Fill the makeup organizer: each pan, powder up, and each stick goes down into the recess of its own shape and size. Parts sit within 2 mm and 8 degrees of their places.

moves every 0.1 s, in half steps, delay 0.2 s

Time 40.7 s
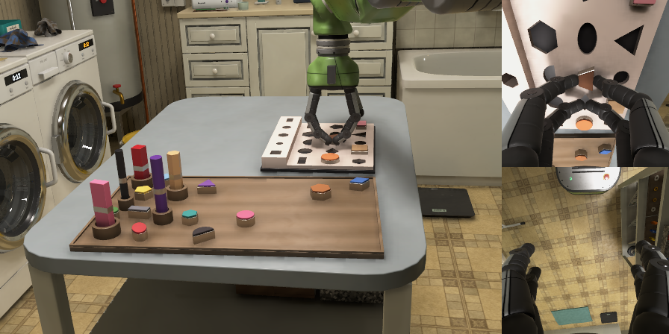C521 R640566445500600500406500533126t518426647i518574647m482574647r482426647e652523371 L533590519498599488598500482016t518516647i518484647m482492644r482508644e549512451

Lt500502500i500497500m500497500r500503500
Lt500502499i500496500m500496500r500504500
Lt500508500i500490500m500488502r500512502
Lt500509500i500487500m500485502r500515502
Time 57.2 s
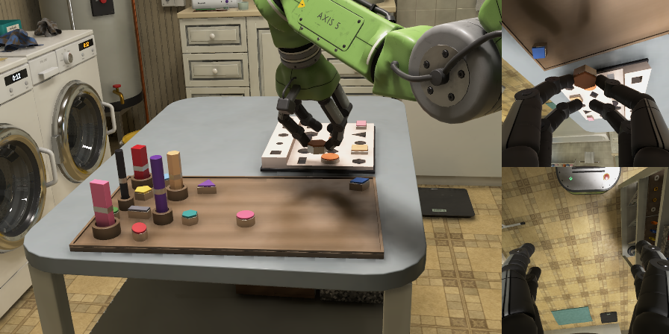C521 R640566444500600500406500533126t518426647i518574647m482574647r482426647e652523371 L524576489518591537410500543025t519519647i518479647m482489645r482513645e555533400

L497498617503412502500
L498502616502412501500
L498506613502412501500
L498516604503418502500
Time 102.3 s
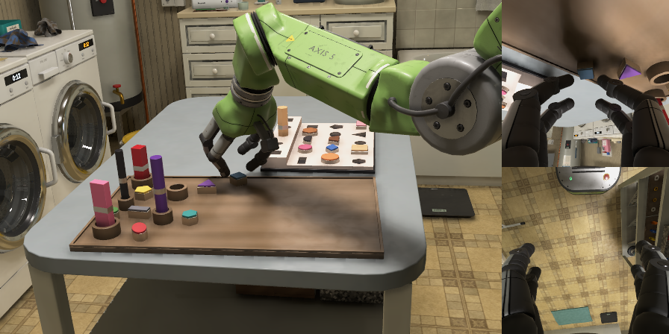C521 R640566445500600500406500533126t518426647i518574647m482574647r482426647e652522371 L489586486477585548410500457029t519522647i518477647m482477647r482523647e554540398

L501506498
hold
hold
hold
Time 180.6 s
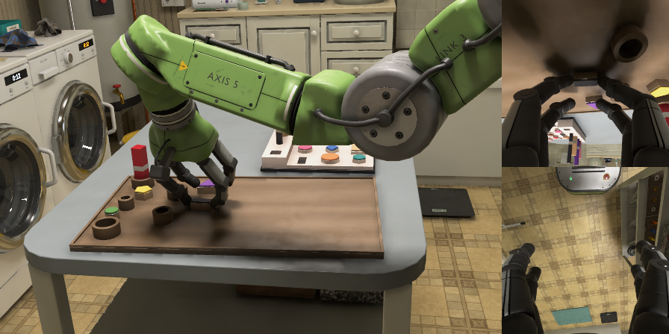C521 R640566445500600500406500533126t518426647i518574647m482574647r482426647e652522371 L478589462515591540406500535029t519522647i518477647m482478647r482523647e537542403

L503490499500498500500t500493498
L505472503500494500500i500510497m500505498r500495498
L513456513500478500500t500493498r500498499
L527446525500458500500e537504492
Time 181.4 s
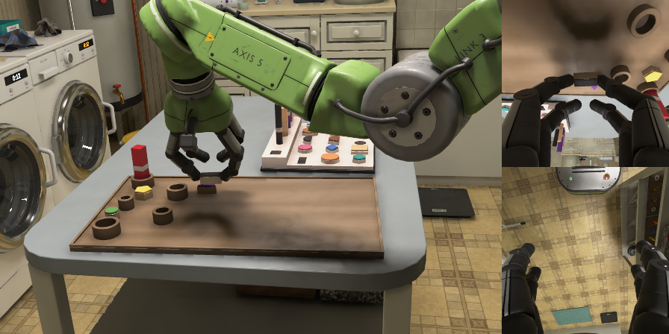C521 R640566445500600500406500533126t518426647i518574647m482574647r482426647e652522371 L483579468503591542400500508028t519521647i518478647m482487644r482514644e544542402

L578500577503422499500e533504503
L585502576503424499500e522500518
L582506573503424499500
L577512569500424500500
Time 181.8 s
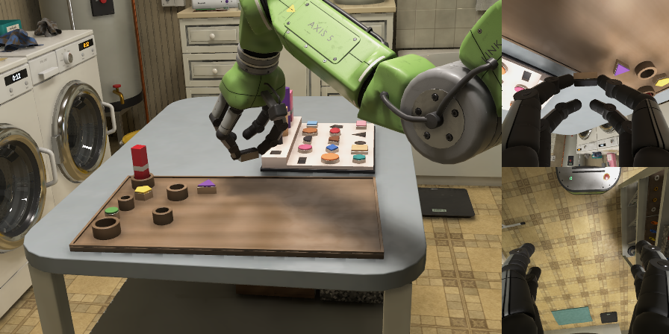C521 R640566445500600500406500533126t518426647i518574647m482574647r482426647e652522371 L496577482480591537412499453028t519521647i518478647m482488644r482514644e553543401

L564520561500428500500
L546526551503438499500
L530528536503454499500
L516524524503468499500
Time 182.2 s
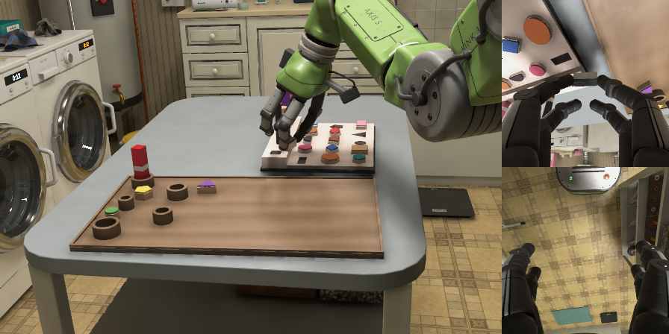C521 R640566445500600500406500533126t518426647i518574647m482574647r482426647e652522371 L510579495465591523443499418028t519521647i518478647m482488644r482514644e555541411

L508518510501482498500
L503508502
hold
hold
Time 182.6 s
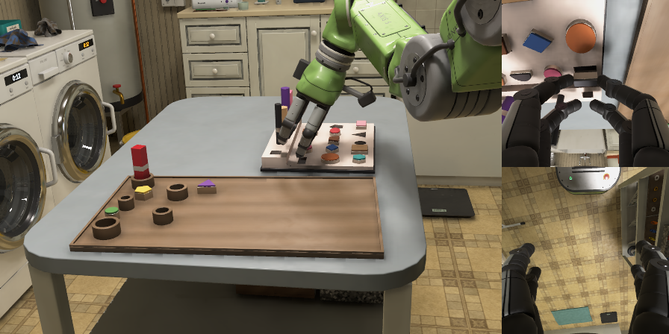C521 R640566445500600500406500533126t518426647i518574647m482574647r482426647e652522371 L515585502459590512470499404028t519521647i518478647m482488644r482514644e556539420

hold
L503504495505498515500
L506508494510498527500
L509510493509498528500
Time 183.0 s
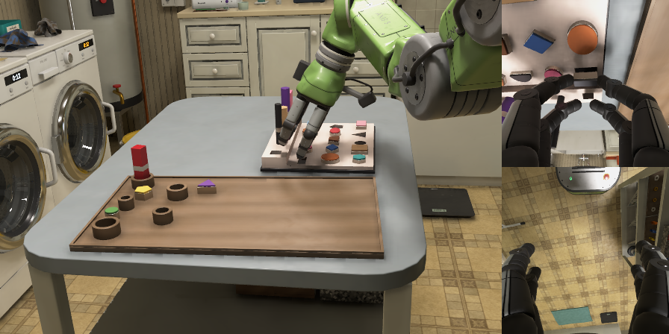C521 R640566445500600500406500533126t518426647i518574647m482574647r482426647e652522371 L515585503459591512472500404028t519521647i518478647m482488644r482514644e555539420

L507504497506500522500
L508504495504500512500
L507502497502500504500
L501500498498500492500
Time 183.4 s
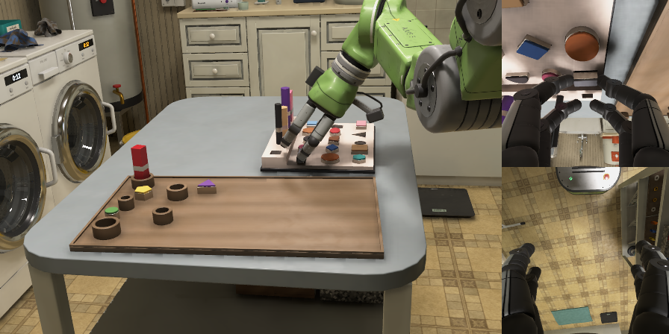C521 R640566445500600500406500533126t518426647i518574647m482574647r482426647e652522371 L516587502444582515473500404028t519521647i518478647m482488644r482514644e559542416

L496500500495500481500
L492500502492500474500
L491502499492500474500
L494500499495500481500
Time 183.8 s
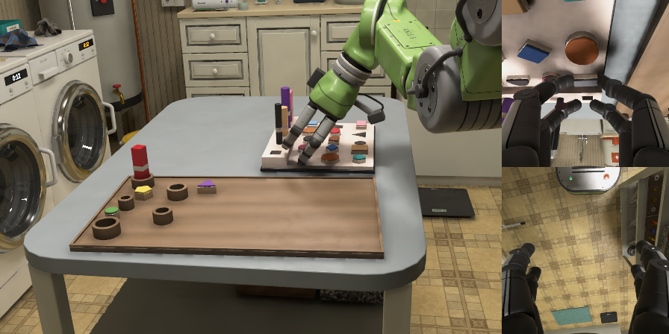C521 R640566445500600500406500533126t518426647i518574647m482574647r482426647e652522371 L516588502448584515473500404028t519521647i518478647m482488644r482514644e558542416

hold
L501498498
Li500509498
L501498498500498500500
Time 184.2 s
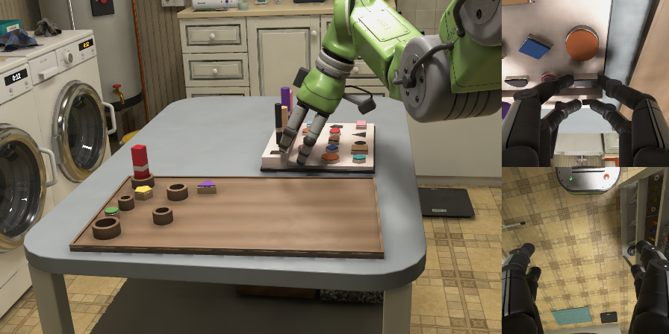C521 R640566445500600500406500533126t518426647i518574647m482574647r482426647e652522371 L515588502460591512473500404028t519522647i518478646m482488644r482514644e555540420

L498498496500484500500
L495498497499472502500
L494500499499478502500
L495500497
hold
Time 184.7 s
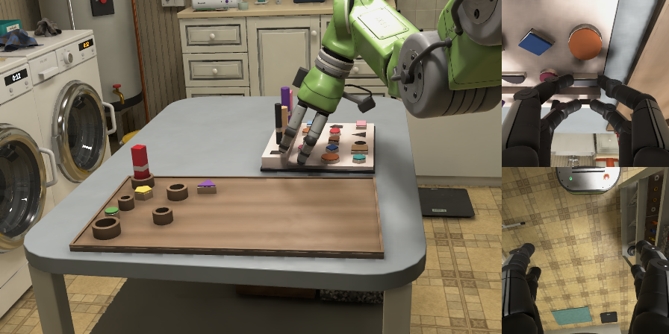C521 R640566445500600500406500533126t518426647i518574647m482574647r482426647e652522371 L515588502458591507483500401028t519521647i518478647m482488644r482514644e555539422

L499500497
hold
hold
Lt500496499i500504499
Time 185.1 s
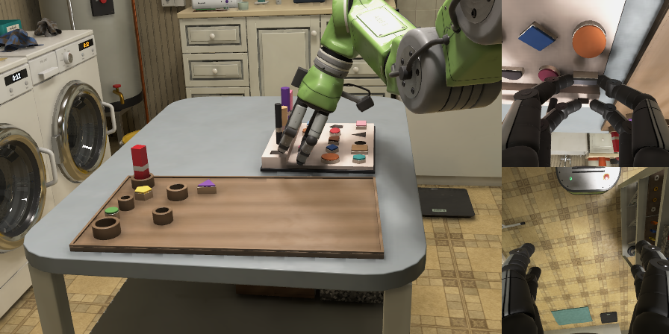C521 R640566445500600500406500533126t518426647i518574647m482574647r482426647e652522371 L514588502458591505486500401027t519521647i518478647m482488644r482514644e555538423

Lt500501500i500501500
Li500499500m500499500r500501500
Lt500501500i500498500m500498500r500502500
Lt500502500i500497500m500497500r500503500
Lt500503499i500496500m500496500r500504500
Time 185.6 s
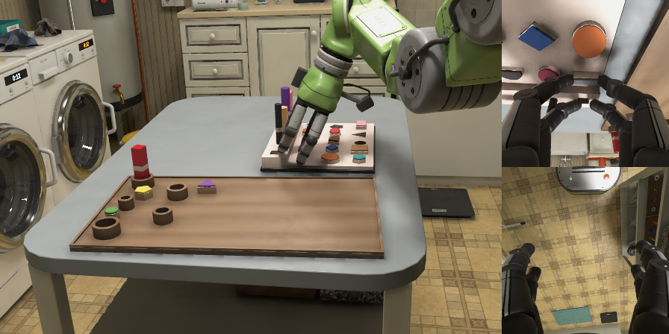C521 R640566445500600500406500533126t518426647i518574647m482574647r482426647e652522371 L514588502458591505486500401030t519523647i518478647m482487644r482514644e555538423

L501498498t500504499i500494500m500491501r500508501
Lt500502500i500493501m500491502r500508502
Li500494501m500492502r500507502
Li500495501
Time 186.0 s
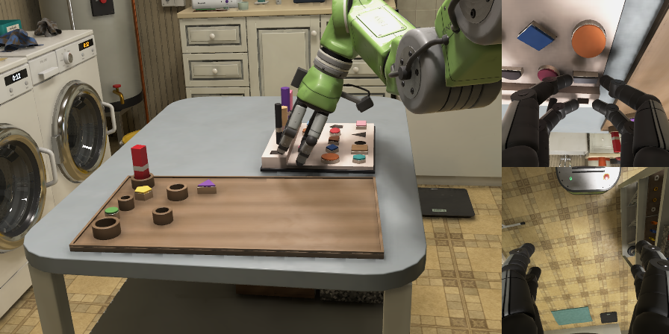C521 R640566445500600500406500533126t518426647i518574647m482574647r482426647e652522371 L514588502458591505486500401035t519526647i518475646m482482644r482519645e555538423

Lm500497501
Li500495501
Lr500501500
Lm500499500
Li500495501
L500488496
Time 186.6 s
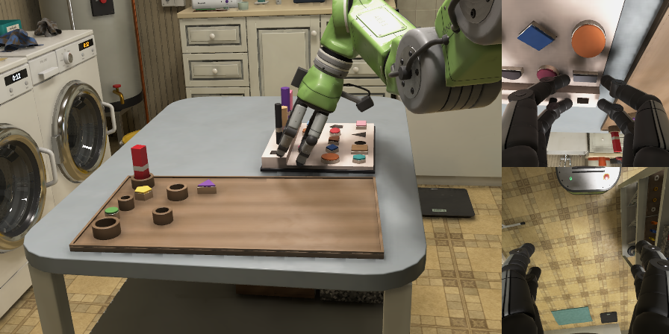C521 R640566445500600500406500533126t518426647i518574647m482574647r482426647e652522371 L514588502458591505486500401039t519527647i518472646m482474647r482526647e555538423

L501470491502504501500
L494452471502514501500i500498500
L484444441502530504500i500503500
L465450414501548505500i500505499
L446468400501560505500
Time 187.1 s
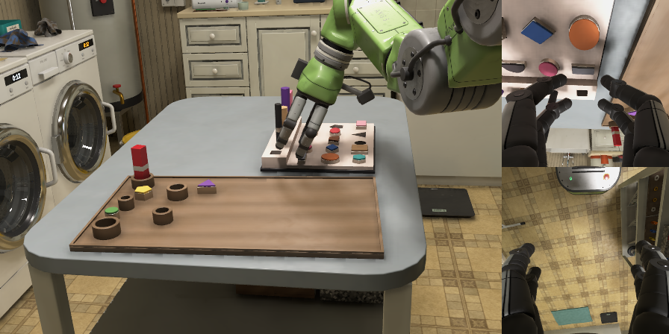C521 R640566445500600500406500533126t518426647i518574647m482574647r482426647e652522371 L514583500458590508482500402043t519527647i518468647m482473647r482526647e555538420

Re499498502 L422484400501564505500e514526403
L405496413501564505500
L393500426501562505500i500501500
L386500437501560505500
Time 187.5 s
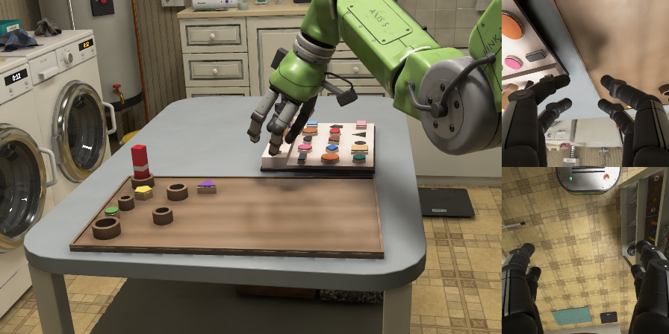C521 R640566444500600500406500533126t518426647i518574647m482574647r482426647e652522371 L503576482462589526446501416038t519527647i518472646m482473647r482526647e557543399

L383500439502560504500
L381500443502562504500
L380502447502568504500
L380510456505574503500
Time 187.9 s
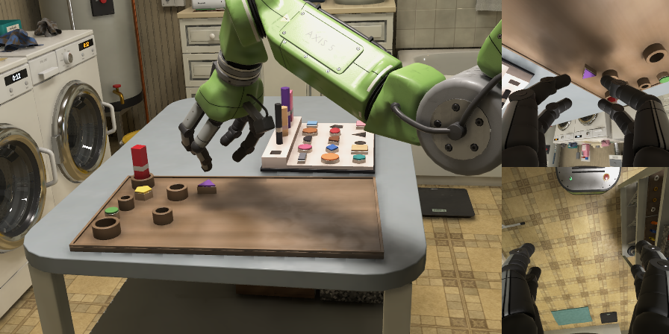C521 R640566445500600500406500533126t518426647i518574647m482574647r482426647e652522371 L481576469475588541415501447038t519527647i518473646m482473647r482526647e554544397

L388514466505574503500
L403518475503568502500
L428518485503554502500
L454516491503538502500
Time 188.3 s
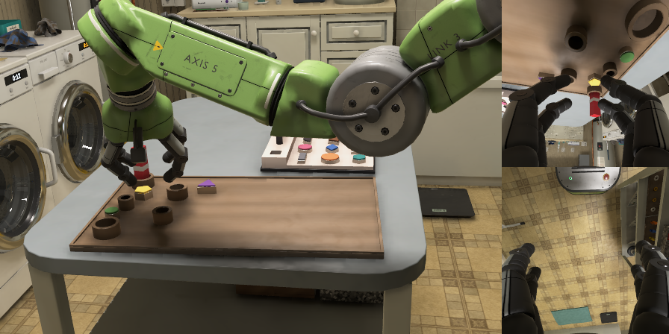C521 R640566445500600500406500533126t518426647i518574647m482574647r482426647e652522371 L457578460499586551400501496038t519527647i518473646m482473647r482526647e529539402

L477514496501522503500
hold
hold
hold
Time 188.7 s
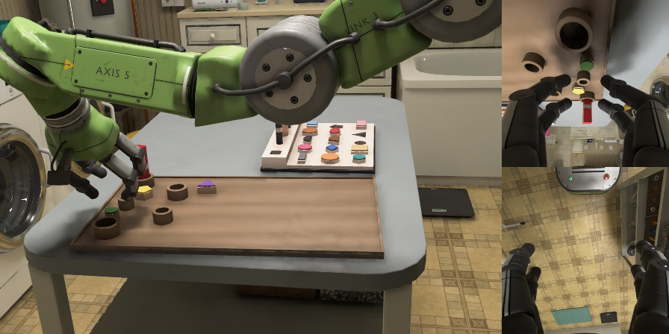C521 R640566445500600500406500533126t518426647i518574647m482574647r482426647e652522371 L445582458514584552404500526038t519527647i518473646m482473647r482526647e511531405

hold
hold
L501510498t500496500i500502500m500503500r500497500e497486501
L501520498t500497499i500503499m500503499r500497499e497488501
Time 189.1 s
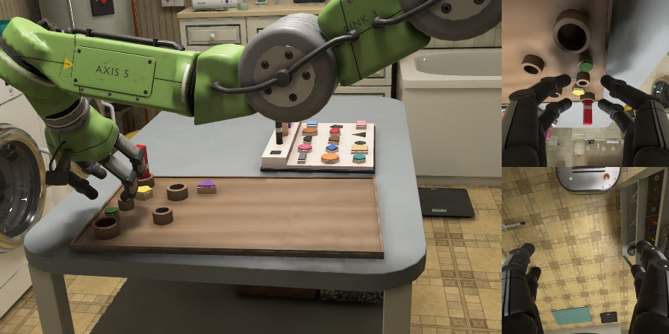C521 R640566445500600500406500533126t518426647i518574647m482574647r482426647e652522371 L445582458514585551404500527038t519527647i518473646m482473647r482526647e511531405

L503518499t500494498i500508498m500508498r500492498e497496501
L504514498500500500500t500499500i500500501m500500501r500499500e499504502
L501508498t500497500i500503500m500503500r500496500e497502501
Re499498502 L501510498t500501501i500499501m500499501r500501501e497504501
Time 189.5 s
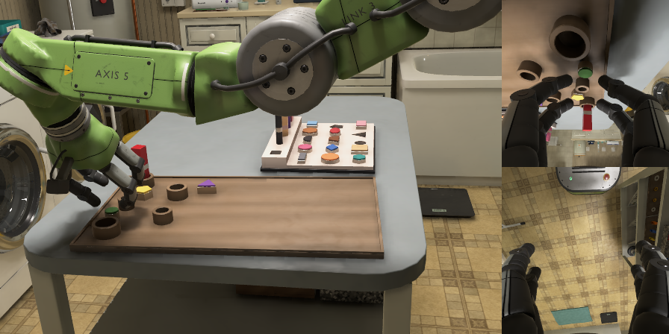C521 R640566445500600500406500533126t518426647i518574647m482574647r482426647e652521371 L445586458514585551404500527030t519523646i518477646m482477646r482523646e511530405

L501510498
L501506498
hold
hold
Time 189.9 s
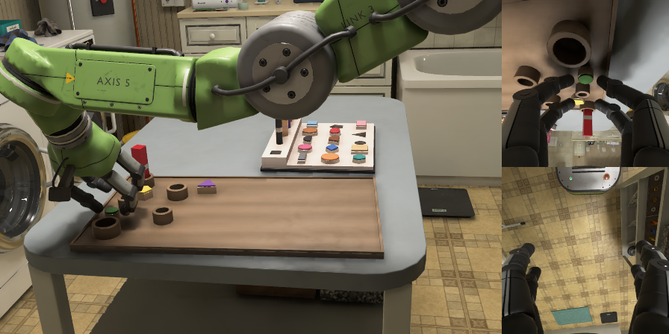C521 R640566445500600500406500533126t518426647i518574647m482574647r482426647e652521371 L445588458514585551404500527028t519522647i518478646m482478646r482521646e511530405

hold
Lt500494500i500505500m500505500r500495500
Lt500489500i500511500m500510500r500490500
Lt500497499i500505499m500505499r500495499
Lt500499500i500501500m500501500r500499500
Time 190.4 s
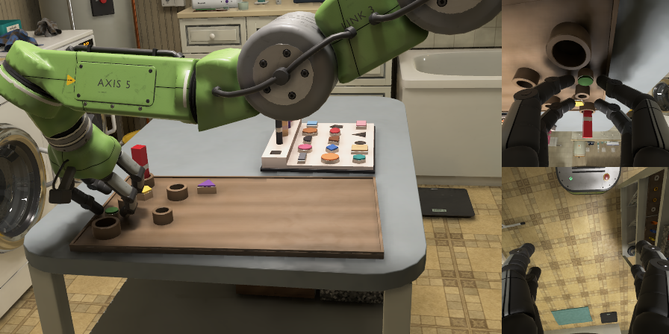C521 R640566445500600500406500533126t518426647i518574647m482574647r482426647e652521371 L445589458514585551404500527024t519519647i518480647m482480647r482520646e511531405

Lm500504500r500497500
Lt500494499i500506499m500505499r500495499
Lt500493497i500509497m500508497r500492497
Lt500494498
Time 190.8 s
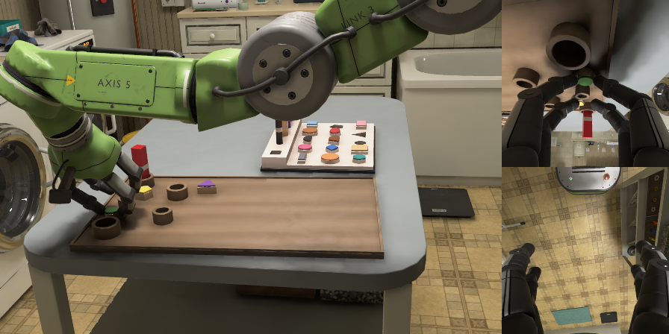C521 R640566445500600500406500533126t518426647i518574647m482574647r482426647e652521371 L445589458514585551404500527019t519517647i518482647m482485647r482514646e511531405

L504486500t500494498i500509497
L509468501r500499500
L529448510m500501500
L561438527
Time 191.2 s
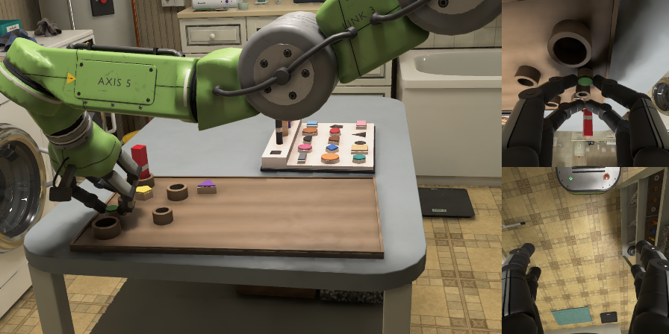C521 R640566445500600500406500533126t518426647i518574647m482574647r482426647e652521371 L445587458514585551404500527016t519516647i518483647m482492644r482508644e511531405

L591442543501502498500
L610456554501504498500
L617472561501506498500
L620484565499506497500
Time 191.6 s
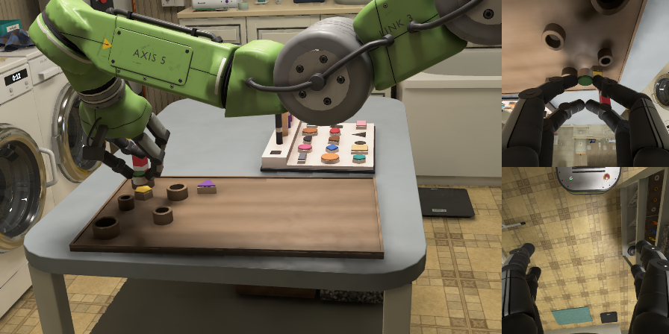C521 R640566444500600500406500533126t518426647i518574647m482574647r482426647e652521371 L456577463513585551404499526016t519515647i518483647m482492644r482508644e520533405

L621492567499506497500
L621498567501506498500
L619500569501506498500
L619500569501506498500
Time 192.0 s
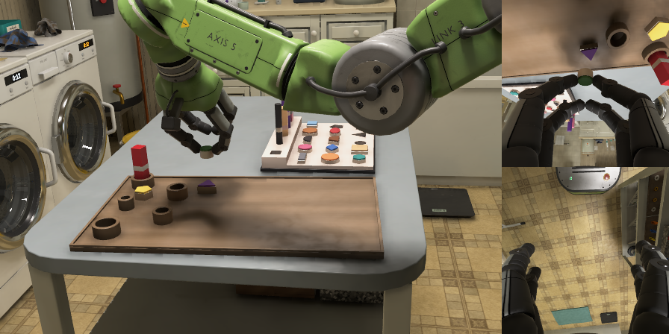C521 R640566445500600500406500533126t518426647i518574647m482574647r482426647e652521371 L483573478515585550405499530016t519515647i518483647m482492644r482508644e535536406

L617498570501506498500
L617502570
L615506573503504499500
L612512574503506499500
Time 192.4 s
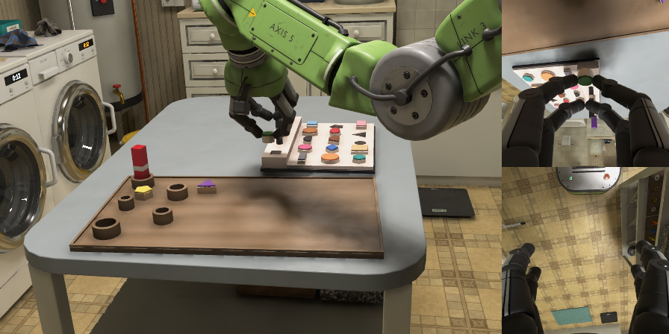C521 R640566445500600500406500533126t518426647i518574647m482574647r482426647e652521371 L507573493517585549406500533016t519515647i518483647m482492644r482508644e546539407

L608518576
L605526577501504498500
L596530574501504498500
L580532564
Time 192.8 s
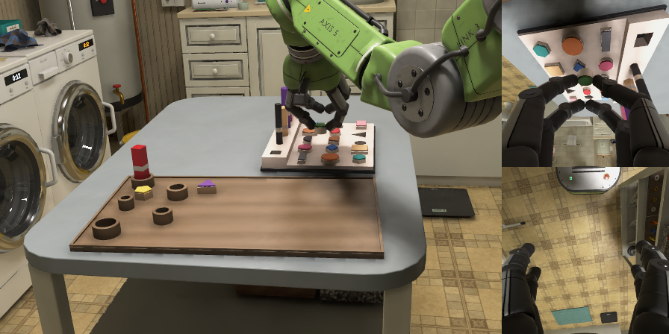C521 R640566445500600500406500533126t518426647i518574647m482574647r482426647e652521371 L530577509518585549407499536016t519515647i518483647m482492644r482508644e551540410

L562530549503502499500
L542526532
L523516516
L510508506
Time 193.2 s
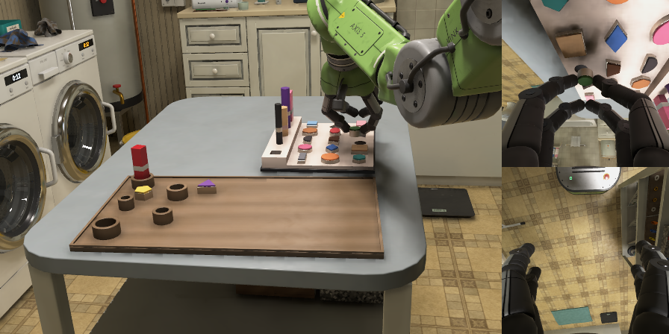C521 R640566445500600500406500533126t518426647i518574647m482574647r482426647e652521371 L546583522520585549407500538016t519515647i518483647m482492644r482508644e554540417

hold
hold
hold
L500504500487500506500
L502508504475500511500
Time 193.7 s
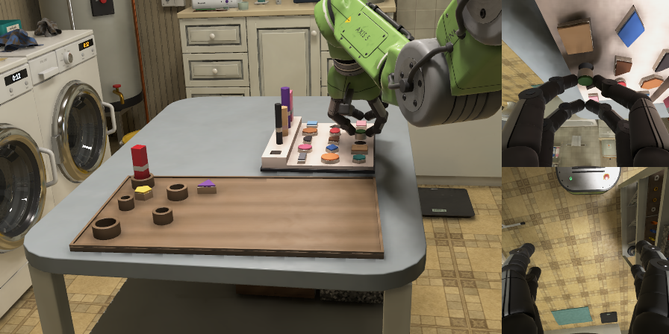C521 R640566445500600500406500533126t518426647i518574647m482574647r482426647e652521370 L548585524520585549408500538016t519515647i518483647m482492644r482508644e554540418

L503508507473500510500
L502510504479500508500
L502506504
L503500502
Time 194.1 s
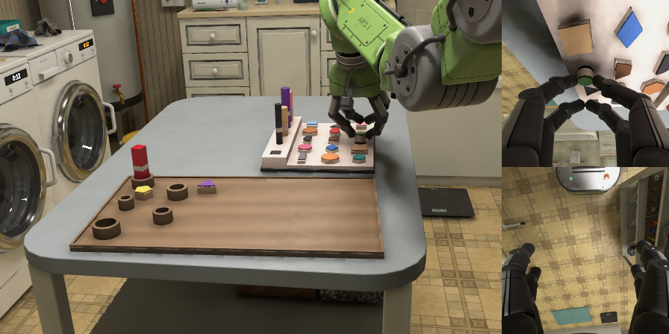C521 R640566445500600500406500533126t518426647i518574647m482574647r482426647e652521371 L548587524515591538407500538016t519515647i518483647m482492644r482508644e554537425

L502496497508500498500
L500498493517500494500
L497500489525500489500
L497500489526500488500
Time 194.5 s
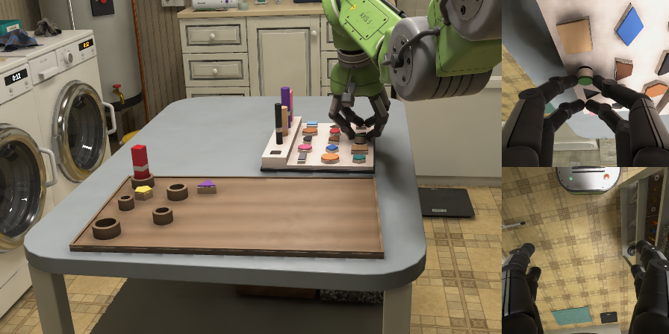C521 R640566445500600500406500533126t518426647i518574647m482574647r482426647e652521370 L548588525514593535408500538016t519515647i518483647m482492644r482508644e554536427

L498498492519500492500
hold
Li500508498m500499501r500501501
hold
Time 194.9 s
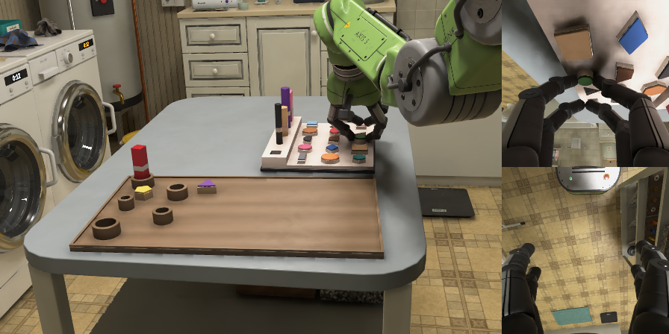C521 R640566444500600500406500533126t518426647i518574647m482574647r482426647e652521371 L547588524520585549408500538016t518515647i518483647m482492644r482508644e554541419

Lt500495498
Lt500496499i500506498m500498500r500501500
L503498499
L502498501
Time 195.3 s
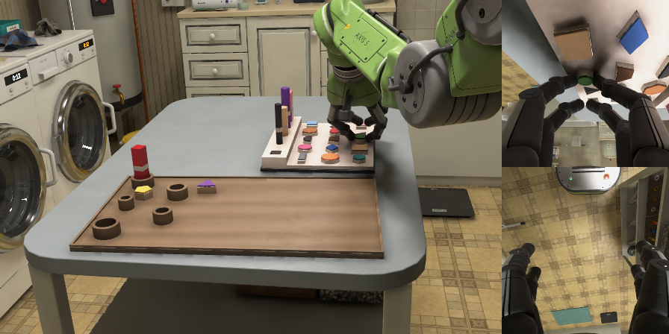C521 R640566445500600500406500533126t518426647i518574647m482574647r482426647e652521371 L547588524520585549408500538016t519515647i518483647m482491645r482509645e554541418

L502498501
hold
hold
hold
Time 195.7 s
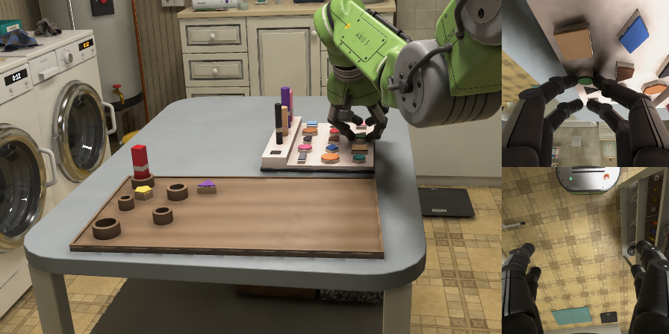C521 R640566445500600500406500533126t518426647i518574647m482574647r482426647e652521371 L548588524520585549408500538017t519516647i518483647m482490645r482510645e554541419

Lt500498499i500503499
Lt500499500i500500501
Lt500501500i500499500m500499500r500501500
Lt500502500i500498500m500498500r500502500
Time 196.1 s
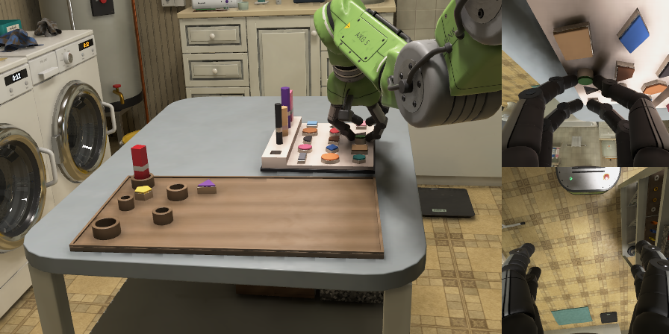C521 R640566445500600500406500533126t518426647i518574647m482574647r482426647e652521371 L548588524520585549408500538017t519516647i518483647m482490645r482510645e554541419

Lt500503499i500498499m500497500r500503500
Lt500503500i500497500m500496500r500504500
Lt500504500i500496500m500496500r500504500
Lt500502500i500498500m500495501r500506501
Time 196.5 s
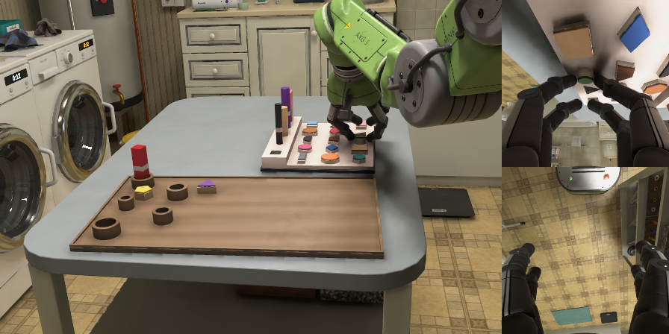C521 R640566445500600500406500533126t518426647i518574647m482574647r482426647e652521371 L548588524520585549408500538021t519518647i518481647m482488645r482511645e554541419

hold
hold
Lr500501500
hold
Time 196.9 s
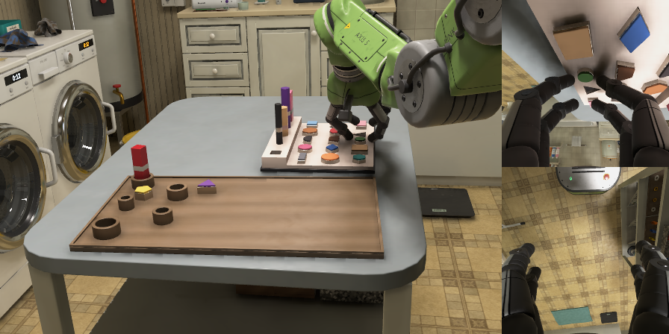C521 R640566445500600500406500533126t518426647i518574647m482574647r482426647e652521371 L548588524520585549408500538027t519521647i518478647m482483645r482517645e554541419

hold
L499480495t500505500i500495500m500494501r500506501
L494460490499500502500m500493501r500507501
L478440475496502502500t500503500i500497500
L457432458492506502500
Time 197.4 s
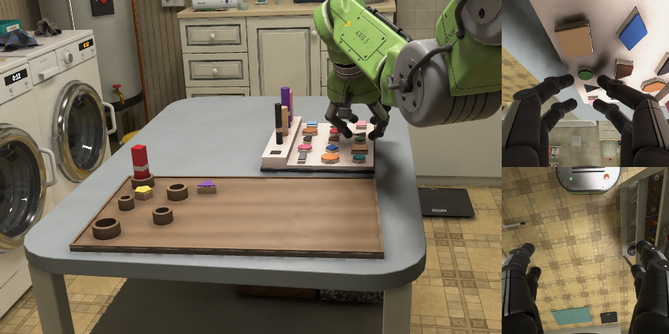C521 R640566445500600500406500533126t518426647i518574647m482574647r482426647e652521371 L547585524520585549408500538031t519524647i518476647m482480646r482521646e554540419

L435436440489508503500m500498500r500502500
L421454429488510504500
L409472427487510506500
L401486427484510507500
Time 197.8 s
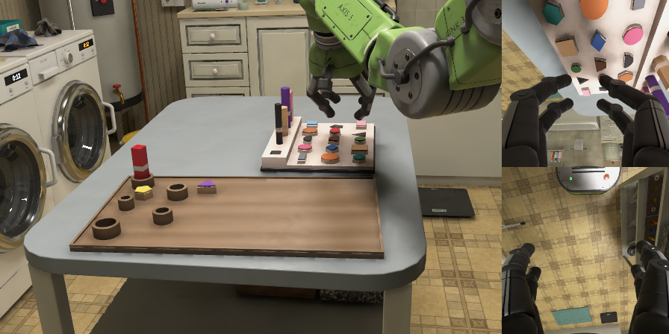C521 R640566445500600500406500533126t518426647i518574647m482574647r482426647e652521371 L537573514520588544409500541035t519525647i518474647m482475646r482525646e552537417

L399498428483512509500
L398504430482512510500
L396510433482512510500
L397516434482512510500
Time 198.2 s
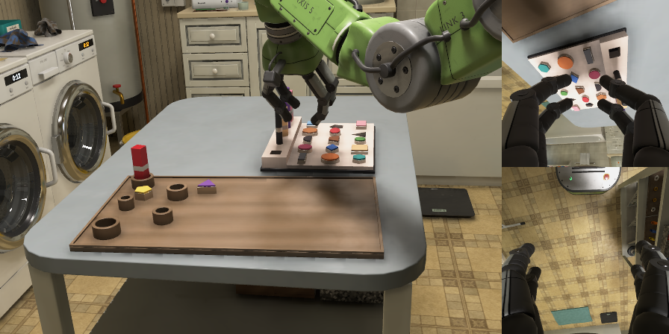C521 R640566445500600500406500533126t518426647i518574647m482574647r482426647e652521371 L517571500518592534413500549035t519525647i518474647m482475646r482526646e546534416

L398526437485510510500
L403532440489508507500
L416536450492506505500
L431534459495504504500
